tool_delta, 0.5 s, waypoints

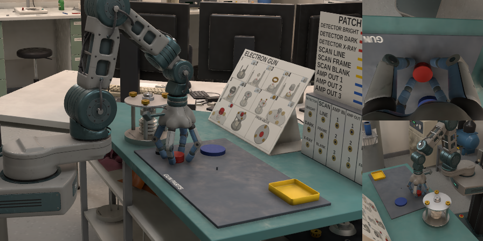R -3 599 1619, 0 100 0, 33 0 95, 57, tips 0 -38 157, 38 0 157, 0 38 157, -38 0 157. Base. Camera 625, 0 29 96, 100 -2 0

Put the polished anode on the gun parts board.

R504504451500500500499t500500500i500500500m500500500r500500500 B500500500
